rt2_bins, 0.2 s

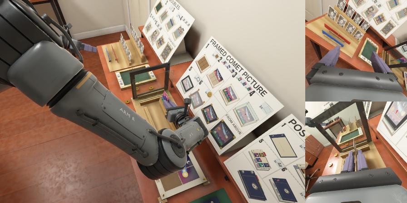R 463 -210 87, 33 90 -28, 89 -40 -23, 14. L 394 327 172, 80 -26 -53, -8 -94 34, 94. Base. Camera 19 -565 807, 43 45 -78, 71 -70 -1

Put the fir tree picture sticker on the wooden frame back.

0 128 128 128 128 128 128 255 128 128 128 128 128 128 0 128 128 128
